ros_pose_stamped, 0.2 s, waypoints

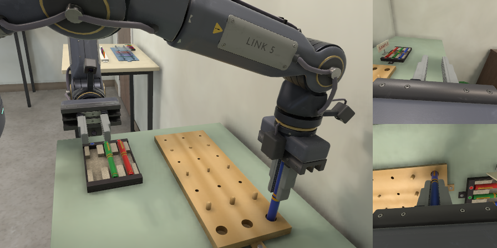R 662 -349 67, 0 0 -100, -1 -100 0, 13. L 370 -196 136, 0 -100 0, -100 0 -1, 26. Base. Camera 347 -657 374, 35 83 -43, 93 -36 6
right_pose: {position: {x: 0.6620, y: -0.3491, z: 0.0668}, orientation: {x: -1.000, y: 0.003, z: -0.001, w: 0.002}}
right_gripper: {position: 0.0132}
left_pose: {position: {x: 0.3697, y: -0.1964, z: 0.1360}, orientation: {x: 0.499, y: -0.503, z: 0.499, w: 0.499}}
left_gripper: {position: 0.0259}
base: {forward: 0.0000, left: 0.0000, turn_left: 0.000}

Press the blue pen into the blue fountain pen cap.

right_pose: {position: {x: 0.6615, y: -0.3484, z: 0.0523}, orientation: {x: -1.000, y: 0.002, z: 0.000, w: 0.002}}
right_gripper: {position: 0.0000}
left_pose: {position: {x: 0.3697, y: -0.1962, z: 0.1358}, orientation: {x: 0.499, y: -0.503, z: 0.499, w: 0.499}}
base: {forward: -0.0002, left: -0.0002, turn_left: 0.000}
